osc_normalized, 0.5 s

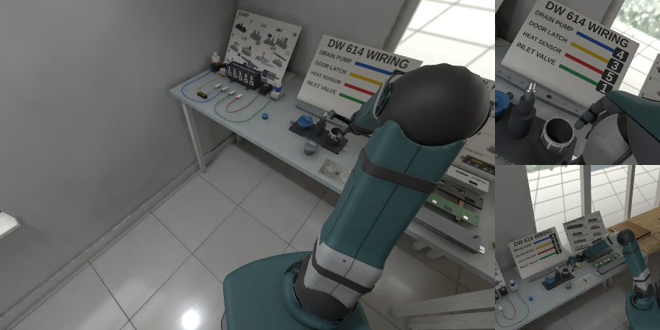R 541 -308 95, 30 9 -95, 58 -81 10, 36, tips 15 12 125, 15 81 126, 6 43 74. Base. Camera 15 159 657, 61 -11 -78, -18 -98 0

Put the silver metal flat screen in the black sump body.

[-0.541, 0.177, -0.110, -0.115, 0.155, 0.107, 0.45, -0.001, 0.020, 0.000, 0.000, -0.004, 0.000, -0.001, 0.007, 0.000, 0.000, 0.000, 0.000]
